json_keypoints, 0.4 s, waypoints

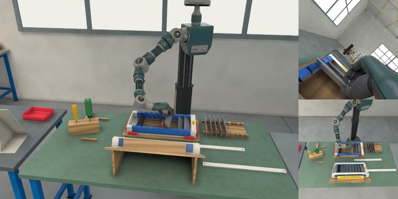R 462 -331 98, 18 52 -83, 10 83 55, 0, tips 16 30 126, 21 44 118, 5 41 111, -12 68 121, -28 70 109. Base. Camera 1860 -832 926, -87 23 -43, 25 97 0
{"arm": {"points": [440.3, -393.6, 197.4, 460.8, -339.0, 92.1, 462.9, -322.4, 103.0], "thumb": [15.8, 29.9, 125.8], "index": [21.1, 43.7, 118.2], "middle": [5.1, 41.1, 110.8], "ring": [-12.1, 68.2, 121.4], "little": [-27.8, 69.8, 109.1]}, "base": [0.0, 0.0, 0.000]}

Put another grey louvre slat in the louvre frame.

{"arm": {"points": [442.2, -388.6, 190.0, 462.5, -333.9, 84.6, 464.6, -317.1, 95.7], "thumb": [15.9, 47.7, 120.7], "index": [20.3, 40.2, 116.3], "middle": [6.0, 33.3, 103.9], "ring": [-12.3, 68.3, 121.7], "little": [-27.7, 69.7, 109.0]}, "base": [0.1, -0.2, 0.000]}
